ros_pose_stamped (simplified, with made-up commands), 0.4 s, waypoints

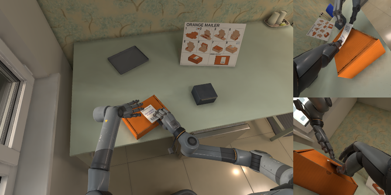R 585 70 1115, 72 26 -64, 62 15 77, 23, tips 17 26 124, 25 65 125, 6 65 124, -14 65 121. L 669 218 1072, 20 -3 -98, -24 97 -8, 27, tips 58 -103 74, 33 -142 98, 6 -153 102, -22 -144 97. Base. Camera 224 277 1938, 51 -20 -84, -34 -94 2
right_pose: {position: {x: 0.5852, y: 0.0699, z: 1.1149}, orientation: {x: 0.544, y: 0.724, z: 0.356, w: 0.231}}
right_gripper: {position: 0.0225}
right_thumb: {thumb_x: 0.0166, thumb_y: 0.0262, thumb_z: 0.1237}
right_index: {index_x: 0.0252, index_y: 0.0652, index_z: 0.1246}
right_middle: {middle_x: 0.0056, middle_y: 0.0653, middle_z: 0.1244}
right_ring: {ring_x: -0.0142, ring_y: 0.0655, ring_z: 0.1211}
left_pose: {position: {x: 0.6693, y: 0.2182, z: 1.0718}, orientation: {x: -0.125, y: 0.987, z: -0.029, w: 0.098}}
left_gripper: {position: 0.0273}
left_thumb: {thumb_x: 0.0582, thumb_y: -0.1033, thumb_z: 0.0739}
left_index: {index_x: 0.0332, index_y: -0.1416, index_z: 0.0980}
left_middle: {middle_x: 0.0056, middle_y: -0.1527, middle_z: 0.1016}
left_ring: {ring_x: -0.0219, ring_y: -0.1444, ring_z: 0.0968}
base: {forward: 0.0000, left: 0.0000, turn_left: 0.000}

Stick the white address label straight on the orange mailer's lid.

right_pose: {position: {x: 0.5890, y: 0.0719, z: 1.1146}, orientation: {x: 0.544, y: 0.724, z: 0.356, w: 0.231}}
right_gripper: {position: 0.0226}
right_thumb: {thumb_x: 0.0168, thumb_y: 0.0270, thumb_z: 0.1236}
right_index: {index_x: 0.0251, index_y: 0.0656, index_z: 0.1246}
right_middle: {middle_x: 0.0056, middle_y: 0.0649, middle_z: 0.1243}
right_ring: {ring_x: -0.0142, ring_y: 0.0650, ring_z: 0.1211}
left_pose: {position: {x: 0.6591, y: 0.2263, z: 1.0771}, orientation: {x: -0.125, y: 0.987, z: -0.030, w: 0.097}}
left_gripper: {position: 0.0279}
left_thumb: {thumb_x: 0.0578, thumb_y: -0.1031, thumb_z: 0.0739}
left_index: {index_x: 0.0333, index_y: -0.1425, index_z: 0.0961}
left_middle: {middle_x: 0.0056, middle_y: -0.1528, middle_z: 0.1015}
